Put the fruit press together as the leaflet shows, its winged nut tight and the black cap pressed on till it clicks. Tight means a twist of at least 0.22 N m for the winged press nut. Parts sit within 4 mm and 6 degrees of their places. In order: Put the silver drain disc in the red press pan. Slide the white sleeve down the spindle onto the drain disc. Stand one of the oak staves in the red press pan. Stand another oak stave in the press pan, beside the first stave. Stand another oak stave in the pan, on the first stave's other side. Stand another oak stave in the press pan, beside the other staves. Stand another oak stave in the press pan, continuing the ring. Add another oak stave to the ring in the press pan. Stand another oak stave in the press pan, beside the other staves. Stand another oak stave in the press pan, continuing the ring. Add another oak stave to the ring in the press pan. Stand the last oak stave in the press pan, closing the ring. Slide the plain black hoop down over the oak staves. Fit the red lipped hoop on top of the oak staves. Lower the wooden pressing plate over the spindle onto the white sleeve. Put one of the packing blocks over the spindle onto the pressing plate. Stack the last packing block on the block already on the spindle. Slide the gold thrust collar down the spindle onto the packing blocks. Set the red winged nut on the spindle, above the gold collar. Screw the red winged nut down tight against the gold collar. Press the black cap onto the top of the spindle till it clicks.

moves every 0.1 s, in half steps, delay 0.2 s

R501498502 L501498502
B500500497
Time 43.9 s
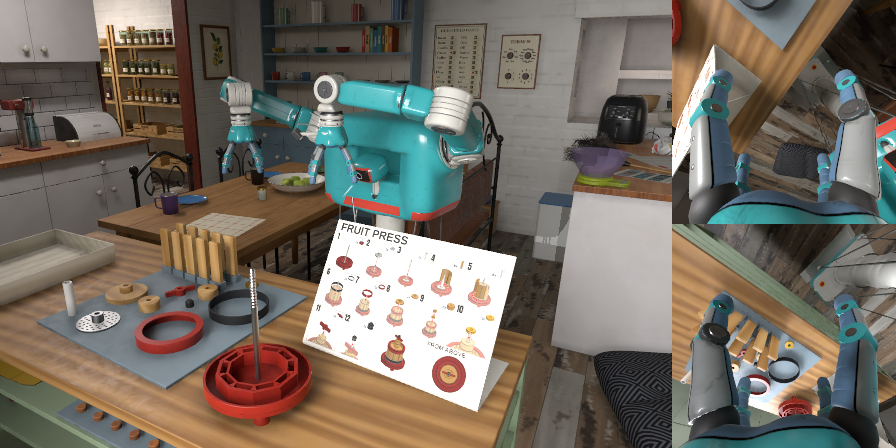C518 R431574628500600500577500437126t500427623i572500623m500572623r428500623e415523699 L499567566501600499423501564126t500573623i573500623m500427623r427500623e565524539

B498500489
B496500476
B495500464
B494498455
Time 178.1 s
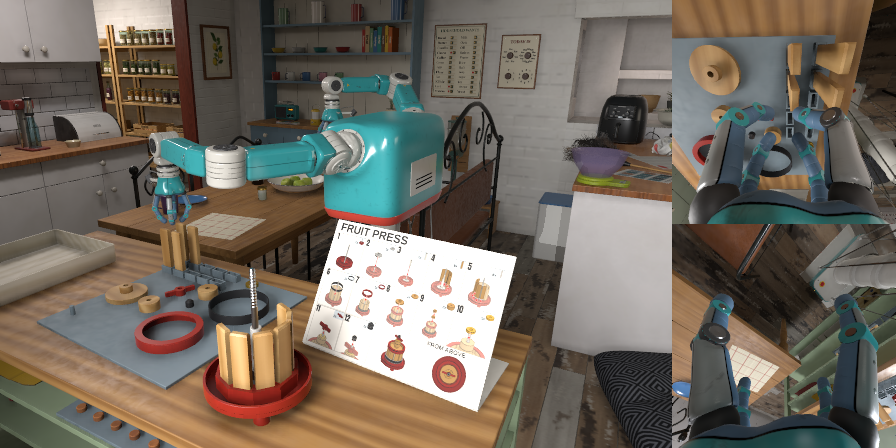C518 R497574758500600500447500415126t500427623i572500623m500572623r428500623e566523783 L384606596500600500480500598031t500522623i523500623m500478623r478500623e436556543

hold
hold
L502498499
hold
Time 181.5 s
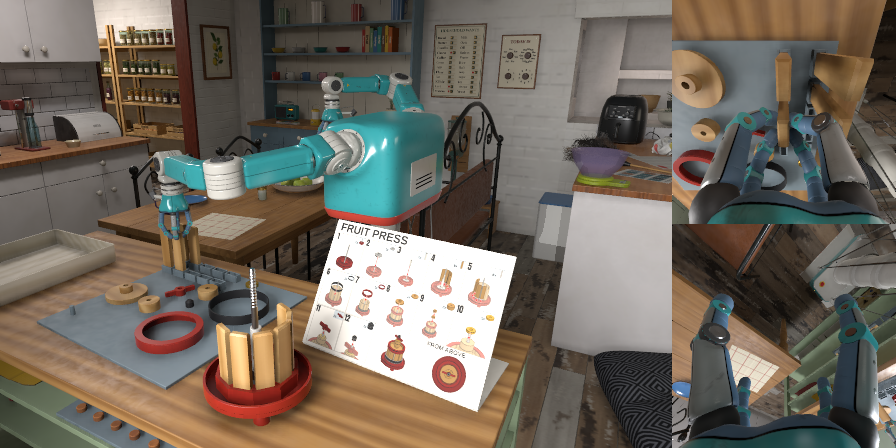C518 R497574758500600500447500415126t500427623i572500623m500572623r428500623e566523783 L384618598501600500479501598014t500513623i515500623m500486623r486500622e434563546

L502418501
L502408501
L502404501
L502404499
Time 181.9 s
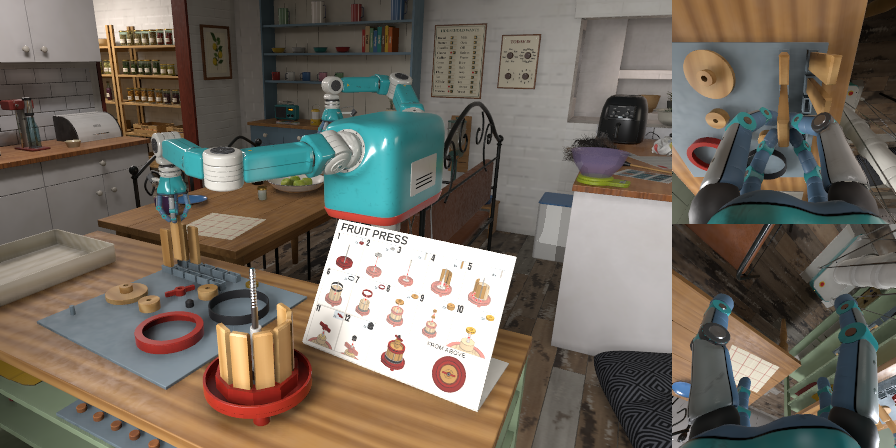C518 R497574758500600500447500415126t500427623i572500623m500572623r428500623e566523783 L384605598500600499479501598014t500513623i515500623m500486623r486500622e434558546

L501408498e495460511
L502424501e497456510
L502442501e500464506
L501468498
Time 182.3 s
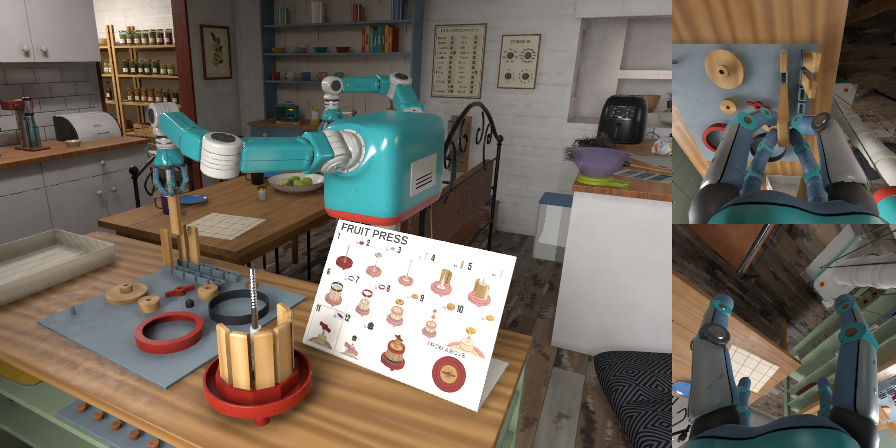C518 R497574758500600500447500415126t500427623i572500623m500572623r428500623e566523783 L384583598500600500479501598014t500513623i515500623m500486623r486500622e433550548

L501488498
hold
hold
Li477501487m501522487r520501488 B500500501
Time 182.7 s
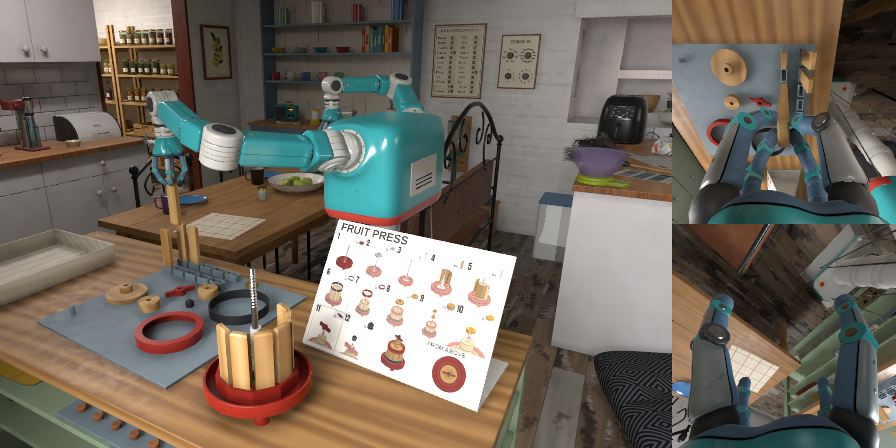C518 R497574758500600500447500415126t500427623i572500623m500572623r428500623e566523783 L384578598500600499479501598014t500513623i515500623m500486623r486500622e432545549

Li477501487m501522487r520501488 B501500508
Li477501487m501522487r520501488 B502500523
R501498498 Li477501487m501522487r520501488 B503500540
L504496495i477501486m501522487r520501488 B505502554
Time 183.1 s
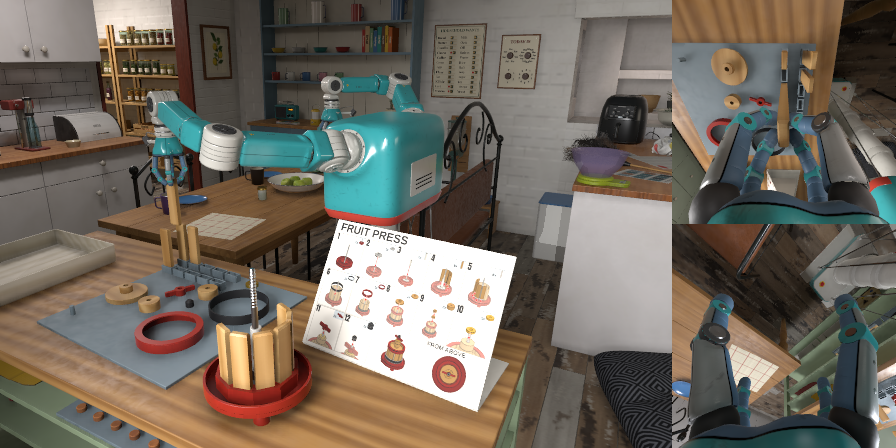C518 R496574758500600500448500415126t500427623i572500623m500572623r428500623e565523783 L384578597500600499478501598014t500513623i515500623m500486623r486500622e433545548

R499498498 L501498496502500501500i477501486m501522487r520501488 B506503563
R496498499 Li477501486m502522487r520501488 B507505569
R498498499 L501498498i477501486m502522487r520501488 B507506567
Li477501486m502522487r520501488 B506509560
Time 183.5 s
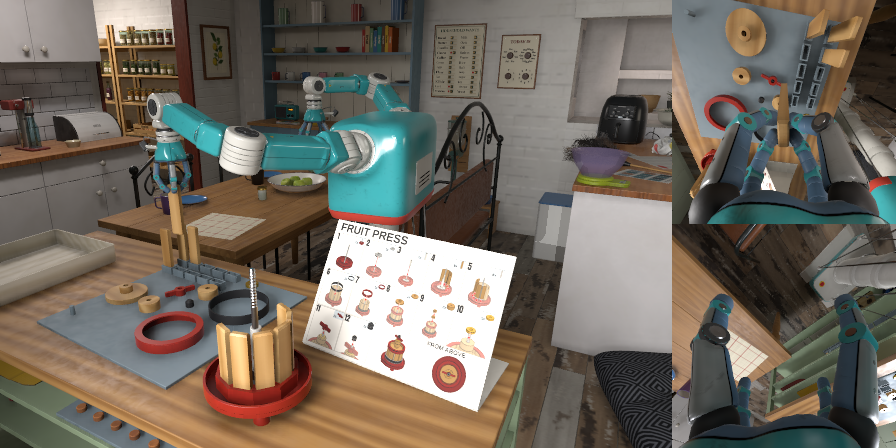C518 R480574752500600500460500408126t500427623i572500623m500572623r428500623e543523787 L392578577500600500465500594014t500513623i515500623m500486623r486500622e448545535

Li477501486m502522487r520501488 B505511551
Li477501486m502522487r520501488 B505513540
Li477501486m502522487r520501488 B504515528
R502498501 L499498502i477501486m502522487r520501488 B502516513
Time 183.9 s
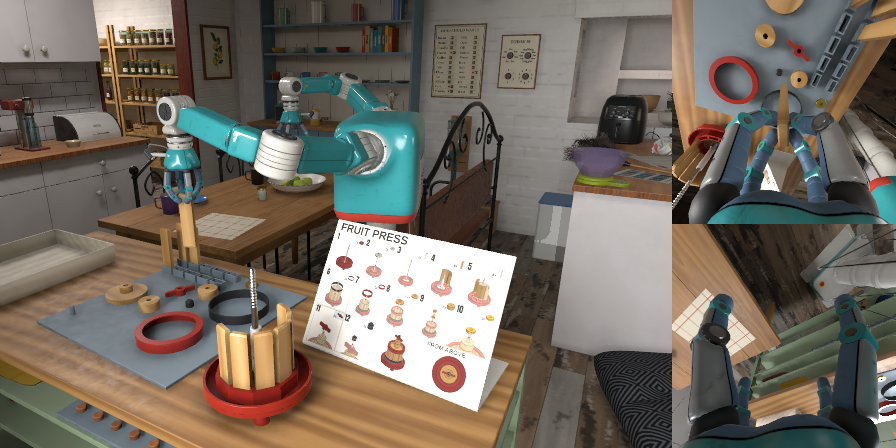C518 R456574740500600500481500402126t500427623i572500623m500572623r428500623e514523788 L409578550500600500446500584014t500513623i515500623m500486623r486500622e470545522

R508496502 L501496504i477501486m502522487r520501488
Li477501486m502522487r520501488
Li477501486m502522487r520501488
Li477501486m502522487r520501488
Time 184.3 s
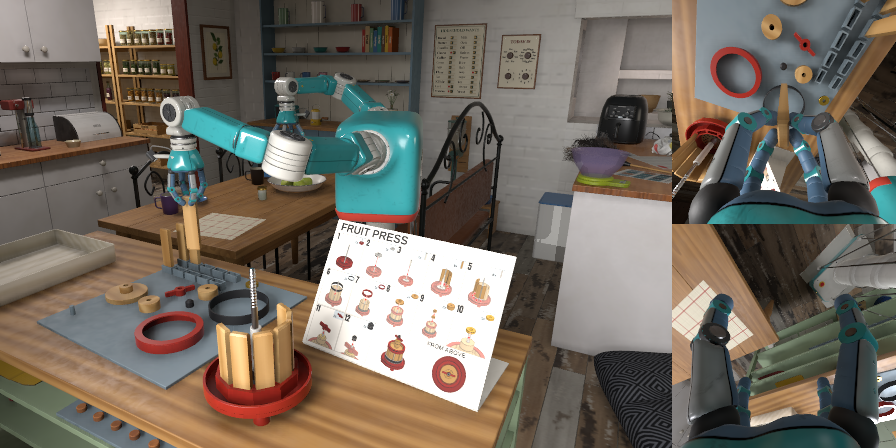C518 R454574738500600500483500401126t500427623i572500623m500572623r428500623e508523787 L411578548500600500444500583014t500513623i515500623m500486623r486500622e475545520

R502498501 Li477501486m502522487r520501488
R504496499 Li477501486m502522487r520501488
L504496499i477502486m502522487r520502488
Li477502486m502522487r520502488
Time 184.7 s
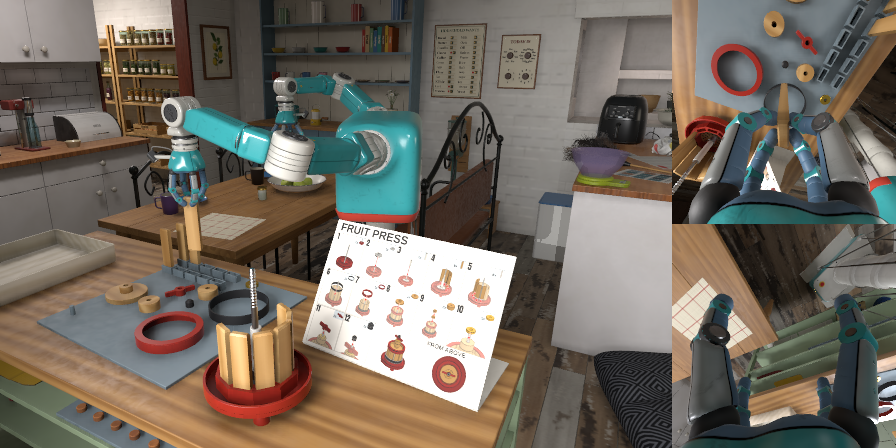C518 R454574737500600500484500401126t500427623i572500623m500572623r428500623e507523787 L412578546500600500443500582014t500513623i515500623m500486623r486500622e476545519

Li477502486m502522487r520502488
Li477502486m502522487r520502488 B500500500
L518496487500490500500i477502486m502522487r520502488
L543494465500478500500t501484491i477502486m502522487r520502488
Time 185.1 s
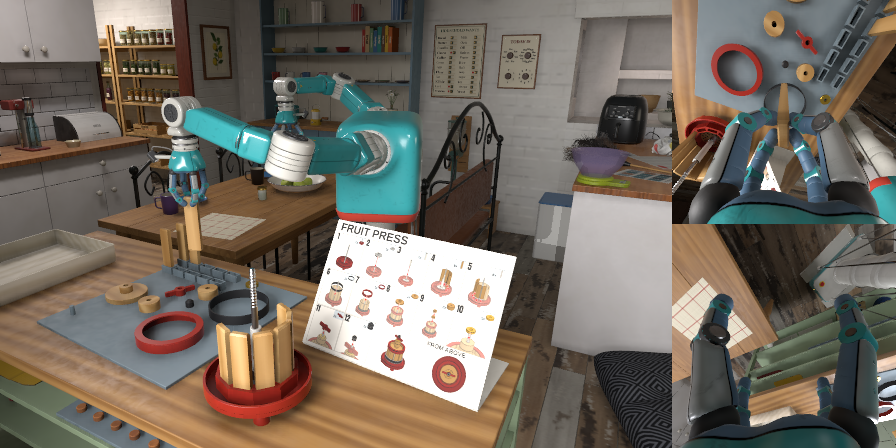C518 R453574737500600500484500401126t500427623i572500623m500572623r428500623e507523787 L412578546500600500443500582014t500513623i515500623m500486623r486500622e476545519

R504496501 L551496454500470500500t501484491i477502486m502522487r520502488
L550498450500466500500t501484491i477502486m502522487r520502488
L551496444500464500500t501484491i477502486m502522487r520502488
L553496438500464500500t501484491i477502486m503522487r520502488
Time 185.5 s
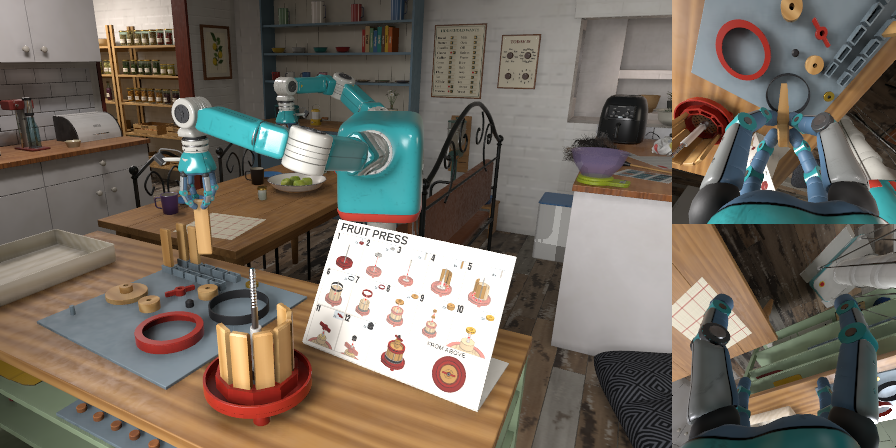C518 R454573737500600500485500401126t500427623i572500623m500572623r428500623e507523787 L420578540500600500432500573014t500513623i515500623m500486623r486500622e486542515

L550496435500464500500t501484491i477502486m503522487r520502488
R502498501 L544496432500464500500t501484491i477502486m503522487r520502488
R502498501 L541496430500464500500t501484491i477502486m503522487r520502488
L538496424500462500500t501484491i477502486m503522487r520502488
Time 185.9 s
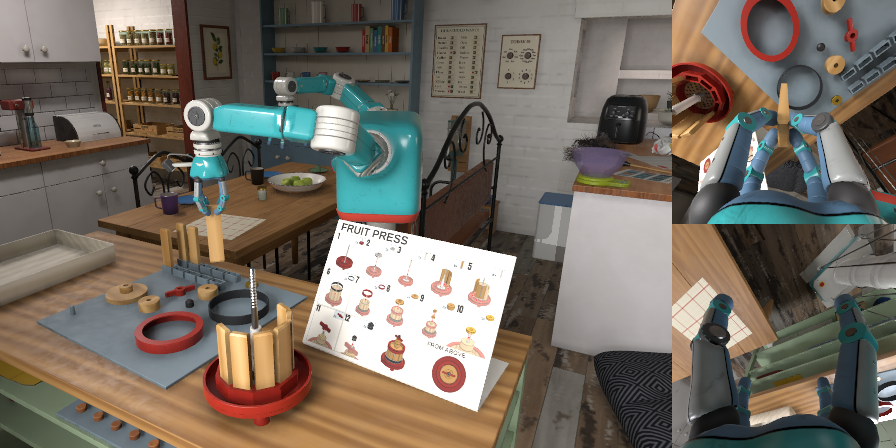C518 R454573737500600500485500401126t500427623i572500623m500572623r428500623e507523787 L431578525500600500413500549014t500513623i515500623m500486623r486500622e501531513

L536498423500462500500t501484491i477502486m503522487r520502488
R499498498 L535498422500464500500t501484491i477502486m503522487r520502488
R499498498 L533496422498464499500t501484491i477502486m503522487r520502488
L531498421498462499500t501484491i477502486m503522487r520502488
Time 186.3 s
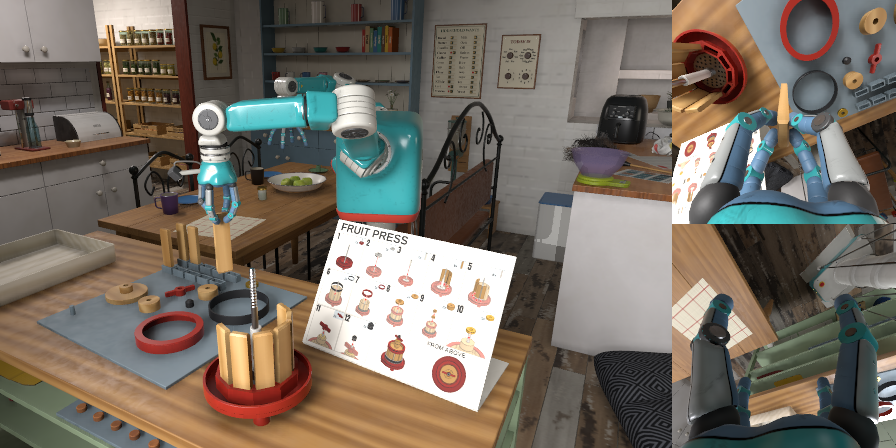C518 R454574737500600500484500401126t500427623i572500623m500572623r428500623e507523787 L439578510500600501403500523014t500513623i515500623m500486623r486500622e510522515

L530498423499462502500t501484491i477502486m503522487r520502488
L532496424500464500500t501484491i477502486m503522487r520502488
L532496424498464499500t501484491i477502486m503522487r520502488
L530498423498464499500t501484491i477502486m503522487r520502488
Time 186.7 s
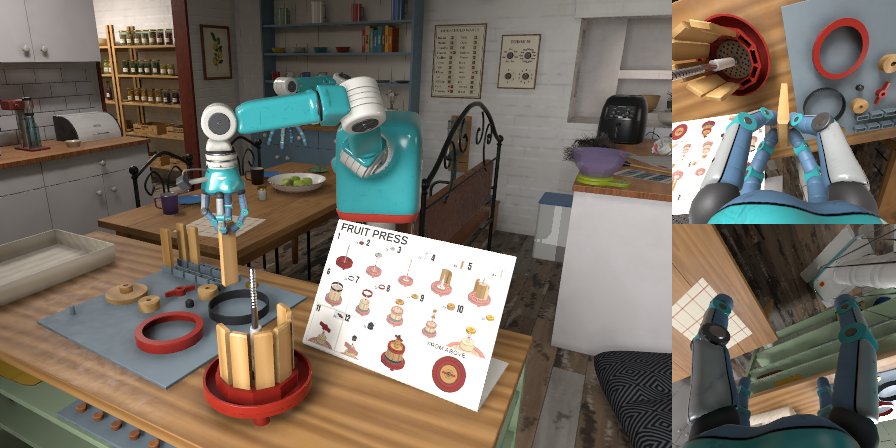C518 R454574737500600500484500401126t500427623i572500623m500572623r428500623e507523787 L446578493500600500400500495014t500513623i515500623m500486623r486500622e514519517

L528500425500464500500t501484491i477502486m503522487r520502488
L525504428500464500500t501484491i477502486m503522487r520502488
L516514438500464500500t501484491i477502486m503522487r520502488
L505526447500462500500t501484491i477502486m503522487r520502488
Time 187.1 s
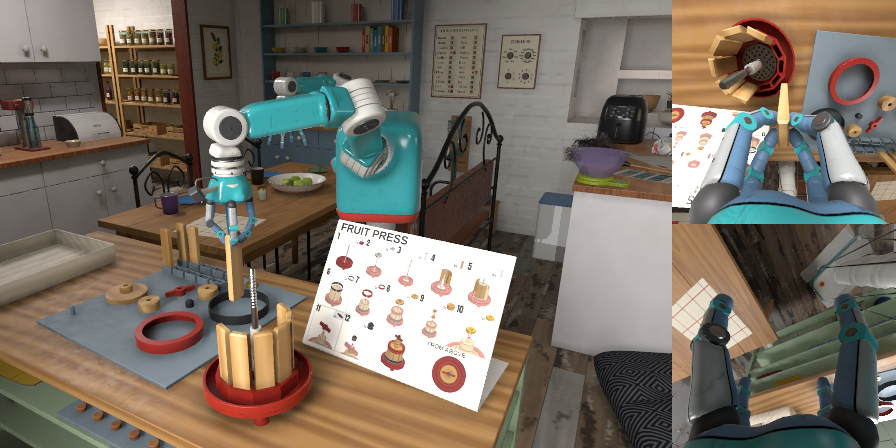C518 R454574737500600500484500401126t500427623i572500623m500572623r428500623e507523787 L452578476500600500405500468014t500513623i515500623m500486623r486500622e513520516

L491540460498462499500t501484491i477502486m503522487r520502488
L479552471498464499500t501484491i477502486m503522487r520502488
L471562479499464502500t501484491i477502486m503522487r520502488
L469568485499464502500t501484491i477502486m503522487r520502488
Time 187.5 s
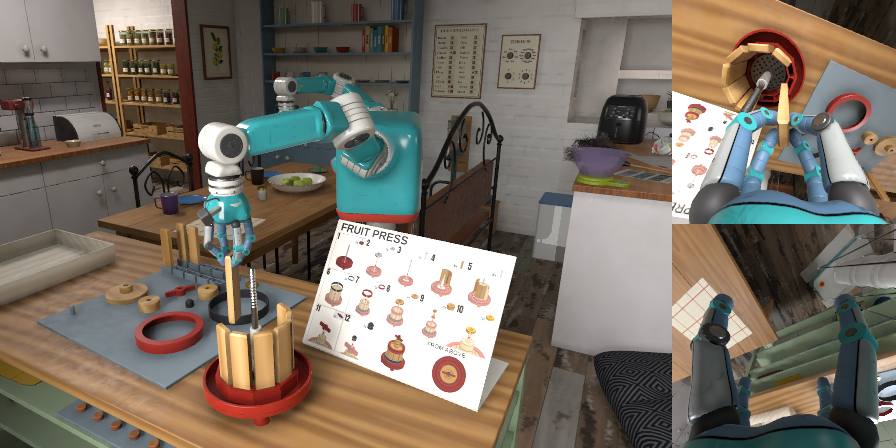C518 R454574737500600500484500401126t500427623i572500623m500572623r428500623e507523787 L452585466500600500418500443014t500513623i515500623m500486623r486500622e507526513

L476566489500474500500t501484491i477502486m503522487r519502488
L485560494500488500500t501484491i477502486m503522487r519502489
L494540498t501484491i477502486m503521487r519502489
L500514500t501484491i477502486m503521487r519502489
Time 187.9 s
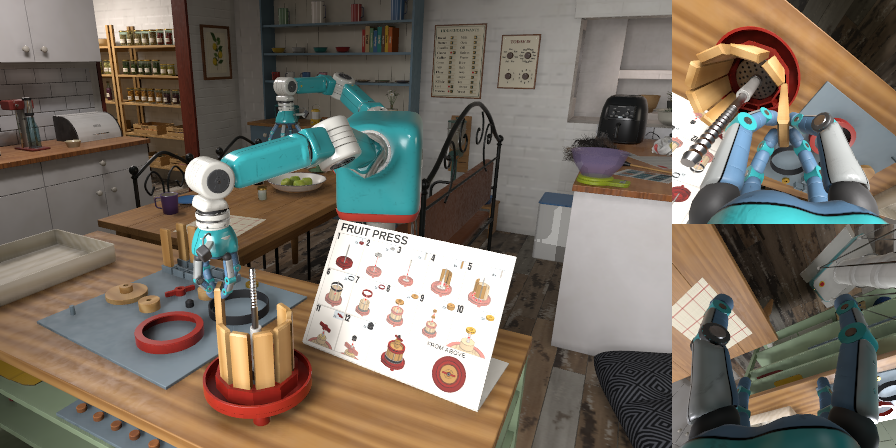C518 R454574737500600500484500401126t500427623i572500623m500572623r428500623e507523787 L446600463500600500432500426014t500513623i515500623m500486623r486500622e500537511

Lt501484491i477502486m503521487r519502489
Li477502485m503521487r519502488
Lt501484491i477502486m503521488r519502489
Lt501484491i477502486m503521488r519502489
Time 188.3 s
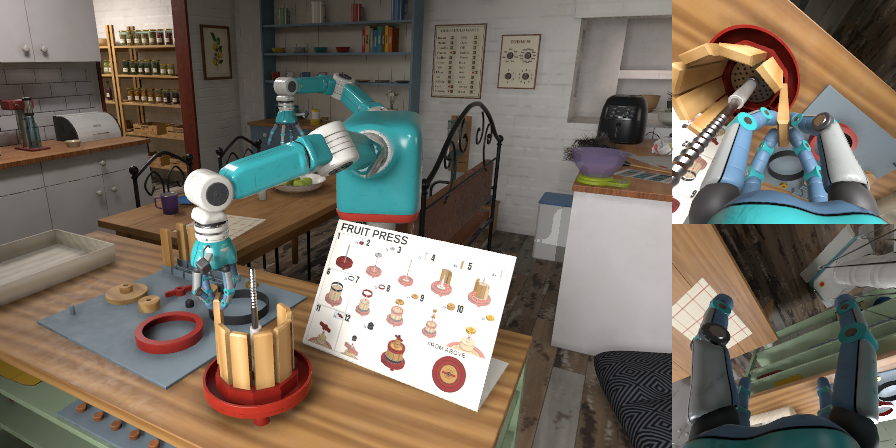C518 R454574737500600500484500401126t500427623i572500623m500572623r428500623e507523787 L445604463500600500433500426014t500513623i515500623m500486623r486500622e499540511

Lt501484491i477502486m503521488r519502489
Lt501484491i477502486m503521488r519503489
L502500499t501484491i477502486m503521488r519503489
L505506491501500498500t501484491i477502486m503521488r519503489
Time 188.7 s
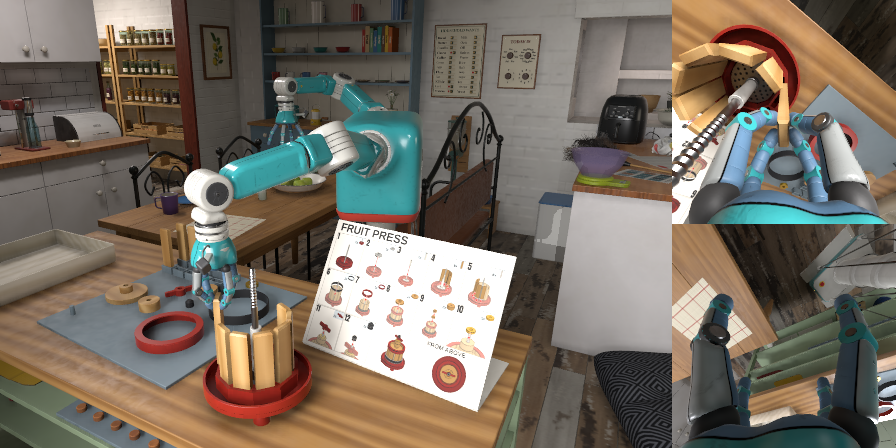C518 R454574737500600500484500401126t500427623i572500623m500572623r428500623e507523787 L445604463500600500432500426014t500513623i515500623m500486623r486500623e499540511

L506510485499502496500t501484491i477502486m503521488r519503489
L505514489t501484491i477503486m503521488r519503489
L503516497t501484491i477503486m503521488r519503489
L502520501t501484491i477503486m503521488r519503489
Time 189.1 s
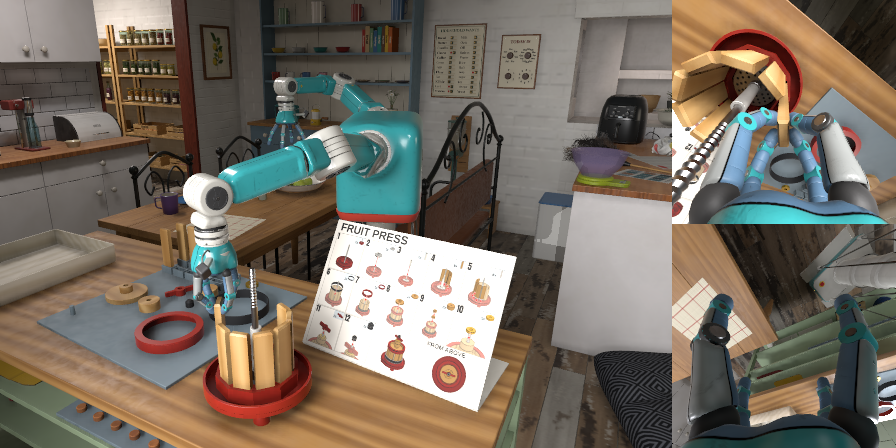C518 R454574737500600500484500401126t500427623i572500623m500572623r428500623e507523787 L446606461502600500432501427014t500513623i515500623m500486623r486500623e497542511

L502524501t501484491i477503486m503521488r519503489
L501528498t501484491i477503486m503521488r519503489
L500524500t501484491i477503486m503521488r519503489
L502512501t501484491i477503486m504521488r519503489
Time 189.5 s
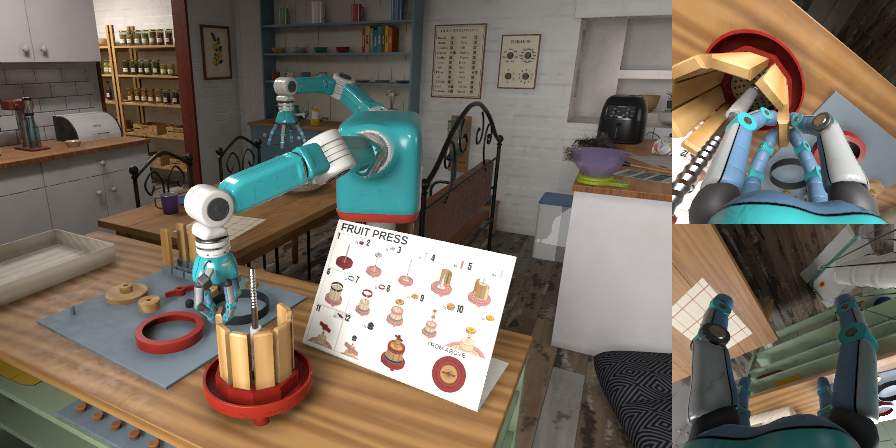C518 R454574737500600500484500401126t500427623i572500623m500572623r428500623e507523787 L446610461502600500432501427014t500513623i515500623m500486623r486500623e497544510

Lt501484491i477503486m504521488r519503489
Lt501484491i477503486m504521488r519503489
Lt501484491i477503486m504521488r519503489
Lt501489494i484502491m502514492r513502493
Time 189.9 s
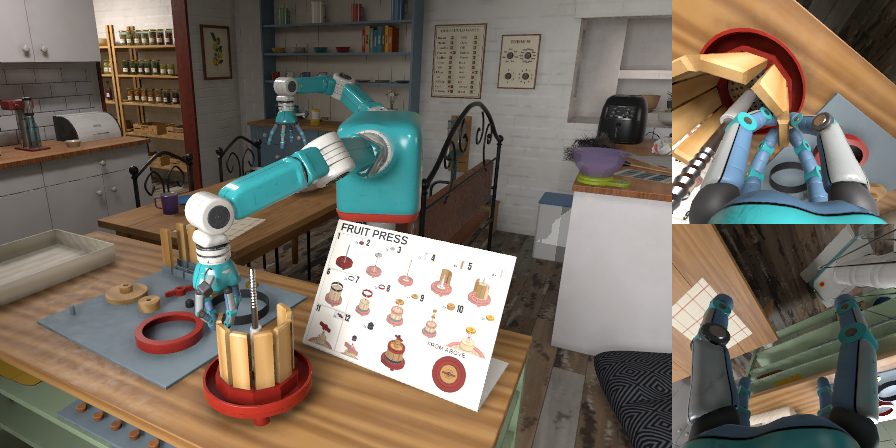C518 R454574737500600500484500401126t500427623i572500623m500572623r428500623e507523787 L446613461502600500432501427014t500513623i515500623m500486623r486500623e496546510

L500498500t500497499i496500499m501504499r503500499
Lt500501500i501500500m500499500r499500500
Lt500502500i502500500m500498500r498500500
Lt500503499i503500499m500497499r497500499
Lt500506500i505500500m500495500r495500500
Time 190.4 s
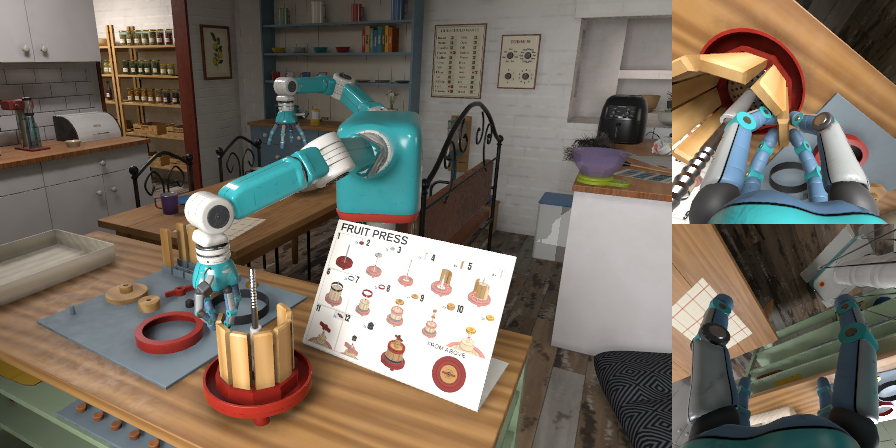C518 R454574737500600500484500401126t500427623i572500623m500572623r428500623e507523787 L446613461502600500432501427017t500515624i516500624m500484623r485500623e496546510

Lt500508500i507500500m500493500r492500500
Li505500500
Lt500503500i502500500m500497500r497500500
hold
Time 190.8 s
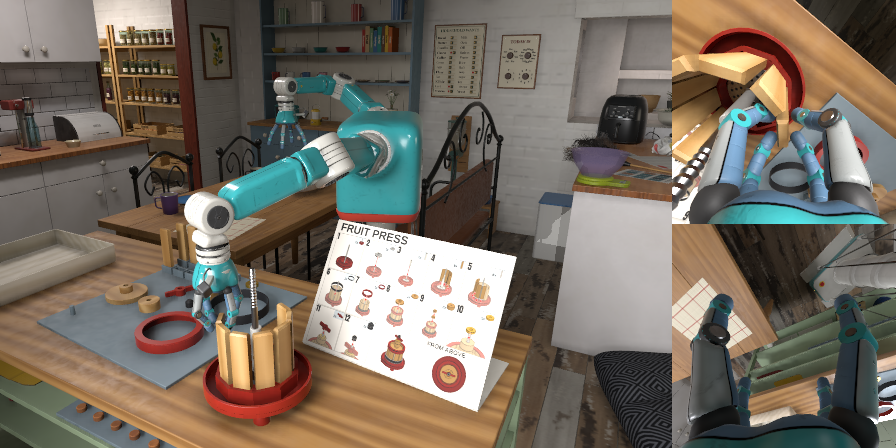C518 R454574737500600500484500401126t500427623i572500623m500572623r428500623e507523787 L446613461502600500432501427029t500522623i522500623m500479623r479500623e496546510

Lm500501500
hold
L502490501
L500468500
L495448505
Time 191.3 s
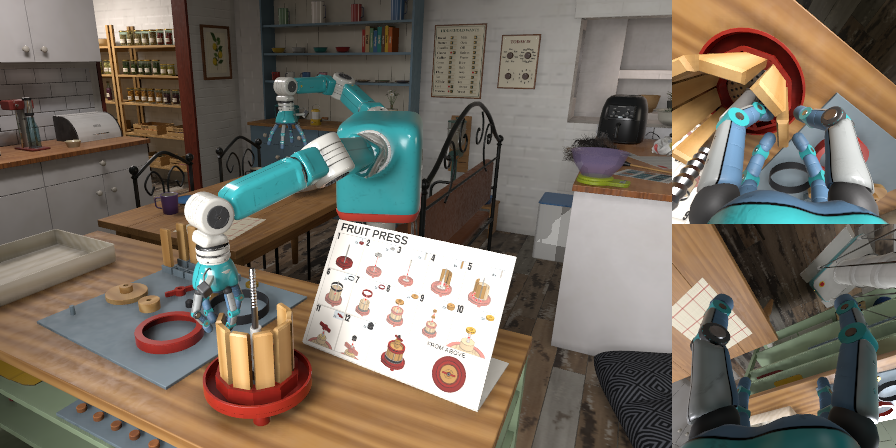C518 R454574737500600500484500401126t500427623i572500623m500572623r428500623e507523787 L446613461502600500432501427033t500523623i523500623m500477623r477500623e496546510

L477444523500496500500
L458456546500490500500
L445478568502484501500
L441494583502482501500
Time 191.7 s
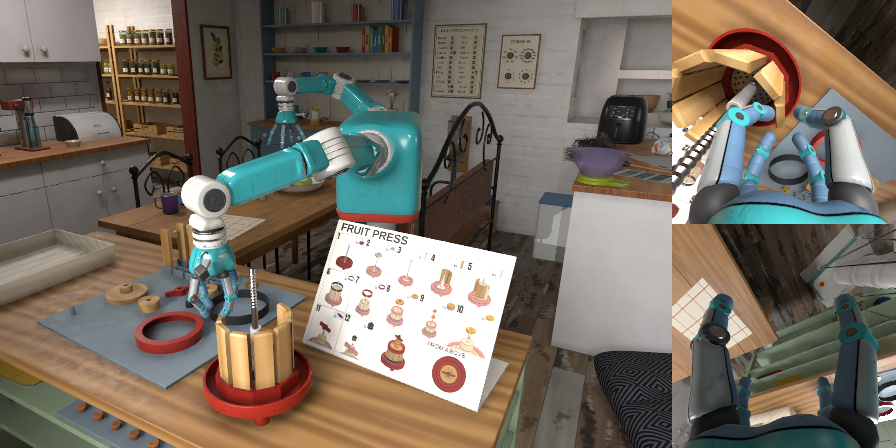C518 R454574737500600500484500401126t500427623i572500623m500572623r428500623e507523787 L444605463502600500433501426032t500523623i523500623m500478623r477500623e497543511

L441500589500482500500
L443500590499482502500
L447500593499480502500
L452500595502480501500
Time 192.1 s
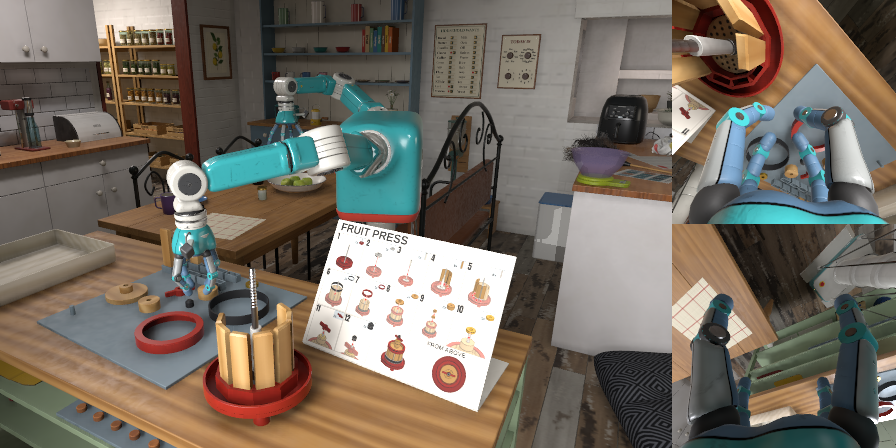C518 R454574737500600500484500401126t500427623i572500623m500572623r428500623e507523787 L431602479502600500442501418032t500523623i523500623m500478623r477500623e495541512

L458500598502482501500
L463500602500482500500e479504509
L470502604500480500500e479504509
L475500603502480501500e474506509
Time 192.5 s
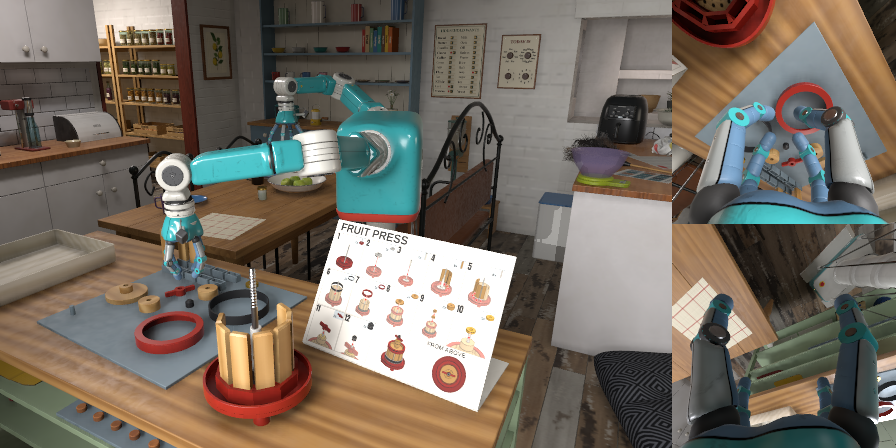C518 R454574737500600500484500401126t500427623i572500623m500572623r428500623e507523787 L420603500501600500454501411032t500523623i523500623m500478623r477500623e491543513

L477500604502482501500
L476500606502482501500
L476500606500480500500
L476500606500480500500
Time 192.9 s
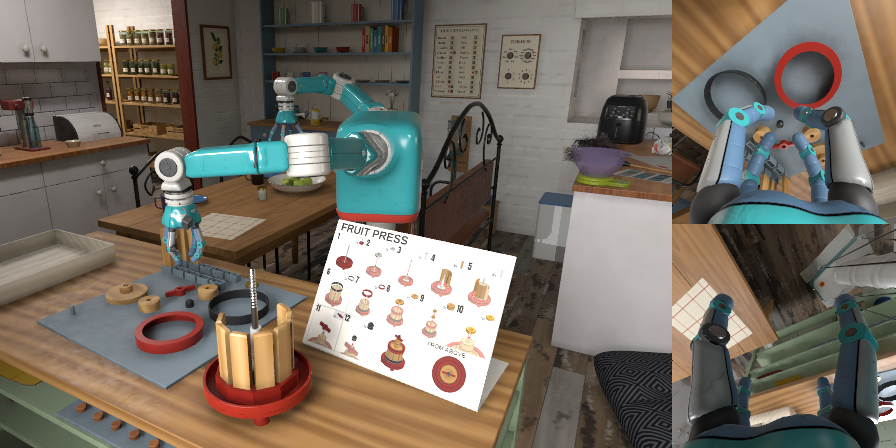C518 R454573737500600500484500401126t500427623i572500623m500572623r428500623e507523787 L414603522501600500467500406032t500523623i523500623m500478623r477500623e485544515

L477500604502480501500
L477500604502482501500
L478500606500482500500
L478502606499480502500
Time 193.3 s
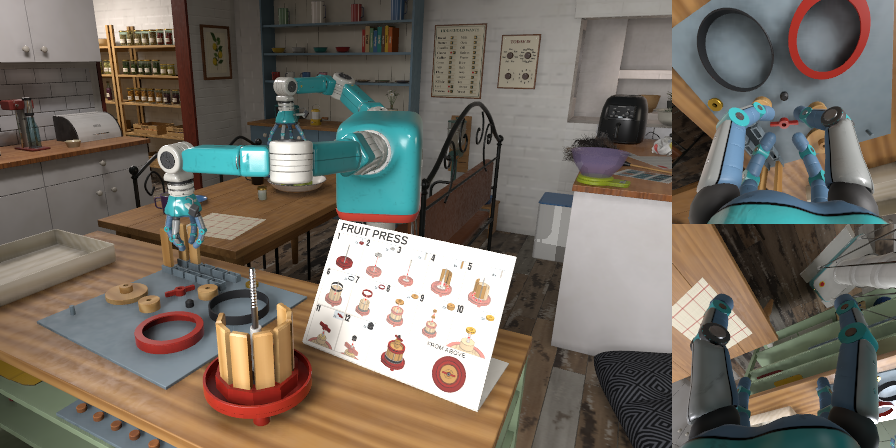C518 R454574737500600500484500401126t500427623i572500623m500572623r428500623e507523787 L408604545501600500481500402032t500523623i523500623m500478623r477500623e476549519

L479502604500480500500
L477500604502482501500
L477498602502482501500
L479500604500482500500
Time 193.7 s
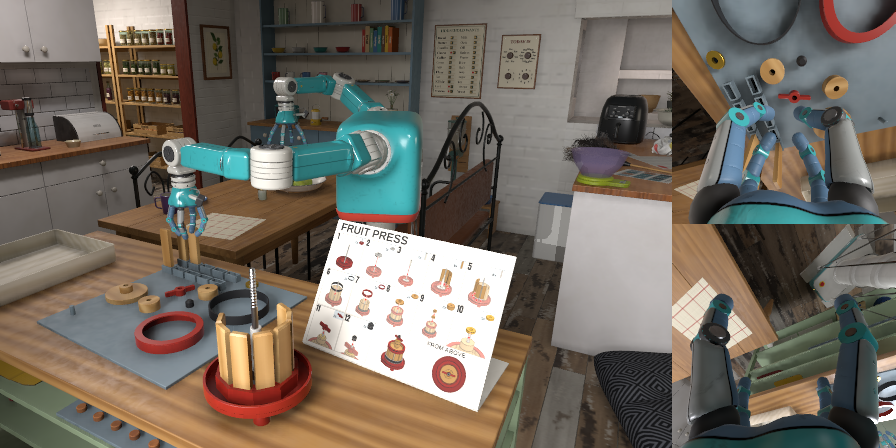C518 R454574737500600500484500401126t500427623i572500623m500572623r428500623e507523787 L403605565500600500493500400032t500523623i523500623m500478623r477500623e463554529

L479500604500482500500
L477500604500482500500
L477502604501480502500
L481508595499482502500
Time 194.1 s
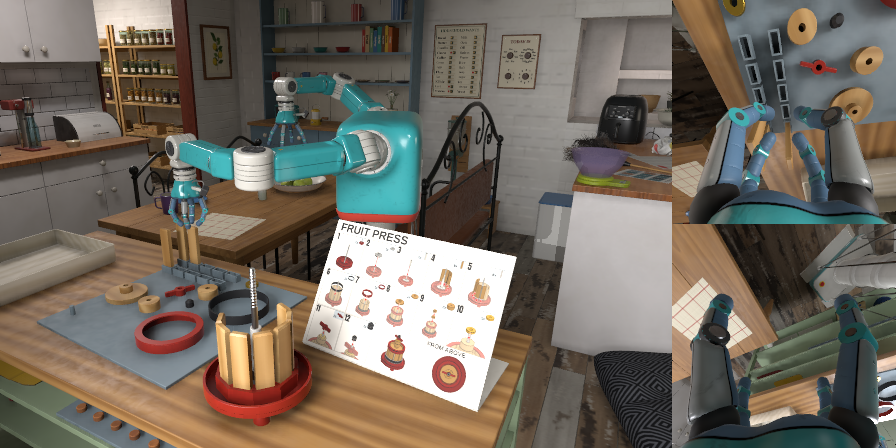C518 R454574737500600500484500401126t500427623i572500623m500572623r428500623e507523787 L397605590501600500509500400032t500523623i523500623m500478623r477500623e452557543

L488524565500488500500
L494532536
L499524512
hold
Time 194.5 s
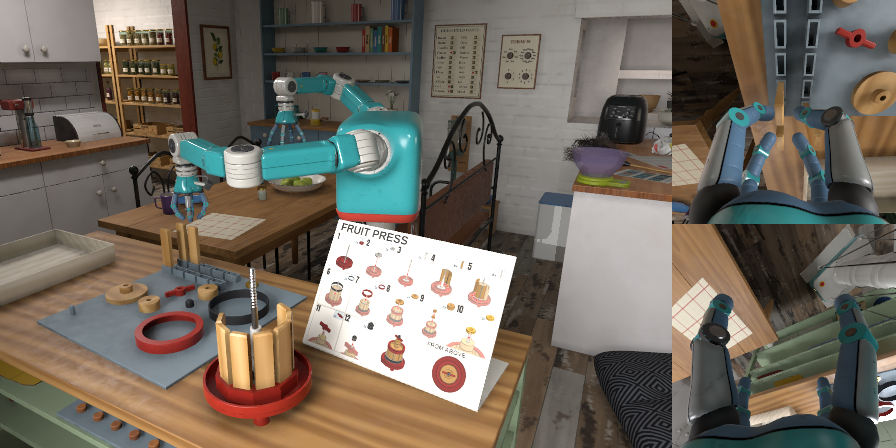C518 R454574737500600500484500401126t500427623i572500623m500572623r428500623e507523787 L392608609500600500521500402032t500523623i523500623m500478623r477500623e444559558

hold
hold
hold
L502496499
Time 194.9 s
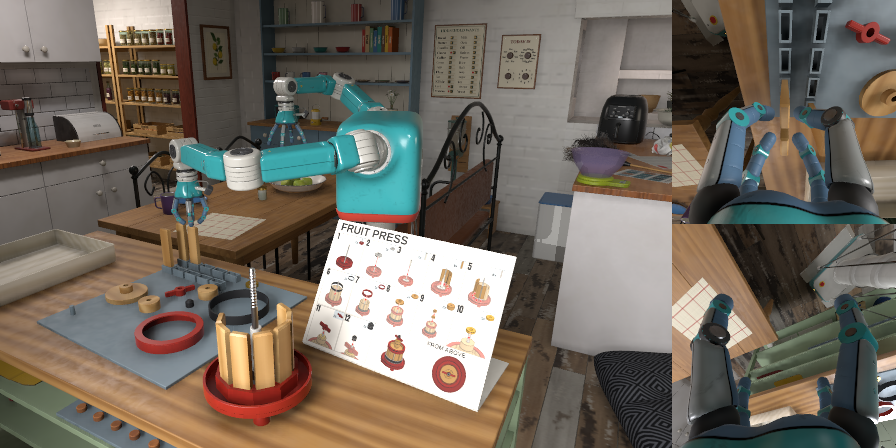C518 R454574737500600500484500401126t500427623i572500623m500572623r428500623e507523787 L392611611500600500521500402032t500523623i523500623m500478623r477500623e443561560

L503496497
hold
hold
hold
